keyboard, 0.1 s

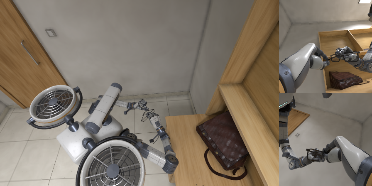R -34 1054 653, -49 25 84, -13 -97 22, 0, tips 15 42 123, 23 49 125, 6 48 125, -10 43 56, -22 42 51. L -37 1068 714, 82 1 -57, -10 99 -13, 0, tips 15 -38 125, 17 -54 126, 6 -44 69, -10 -41 61, -21 -40 55. Camera 1226, -7 77 64, 100 9 0

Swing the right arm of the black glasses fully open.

-
